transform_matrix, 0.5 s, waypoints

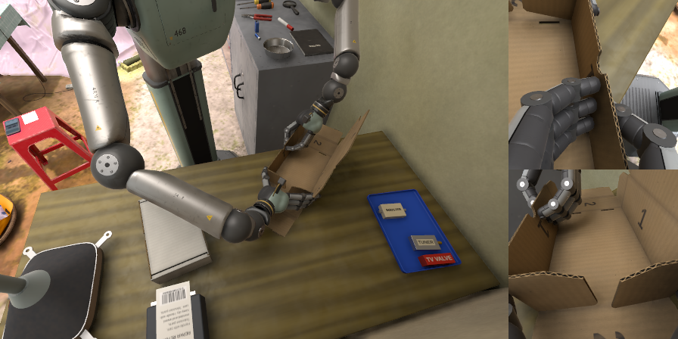R 538 -2 37, -19 92 -35, 98 20 -1, 126, tips 0 -87 138, 23 103 128, 0 96 133, -23 90 136. L 442 114 43, -8 -69 -72, -99 -1 12, 0, tips 0 13 144, 23 -2 144, 0 -3 145, -23 -4 144. Base. Camera 732 -359 674, -40 40 -82, 69 73 2
right matrix: -0.063 0.981 -0.186 0.538 0.344 0.196 0.918 -0.002 0.937 -0.006 -0.349 0.037; gripper: 0.126; thumb: 0.000 -0.087 0.138; index: 0.023 0.103 0.128; middle: 0.000 0.096 0.133; ring: -0.023 0.090 0.136
left matrix: 0.090 -0.993 -0.081 0.442 -0.723 -0.009 -0.691 0.114 0.685 0.121 -0.719 0.043; gripper: 0.000; thumb: 0.000 0.013 0.144; index: 0.023 -0.002 0.144; middle: 0.000 -0.003 0.145; ring: -0.023 -0.004 0.144
base: 0.000 0.000 0.000

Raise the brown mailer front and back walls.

right matrix: -0.061 0.981 -0.183 0.537 0.344 0.193 0.919 -0.001 0.937 -0.007 -0.349 0.036; thumb: 0.000 -0.081 0.141; index: 0.023 0.099 0.132; middle: 0.000 0.090 0.136; ring: -0.023 0.086 0.139
left matrix: 0.095 -0.991 -0.089 0.441 -0.730 -0.009 -0.684 0.115 0.677 0.130 -0.724 0.033; thumb: 0.000 -0.010 0.132; index: 0.023 0.005 0.141; middle: 0.000 0.008 0.141; ring: -0.023 0.003 0.141
